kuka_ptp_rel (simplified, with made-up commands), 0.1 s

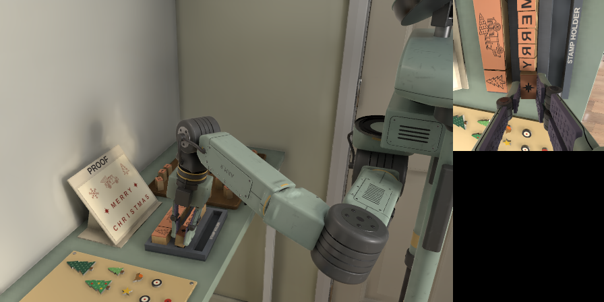R joints -95 95 75 120 84 92 54, 603 234 53, 17 3 -98, -97 -16 -17, 21. Torso joints 585. Base. Camera 170 936 633, 38 -82 -42, -91 -42 0

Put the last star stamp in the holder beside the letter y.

PTP_REL {A1 1.05, A2 0.40, A3 0.62, A4 -1.33, A5 -0.73, A6 0.87, A7 0.27}
GRIP(0.1)
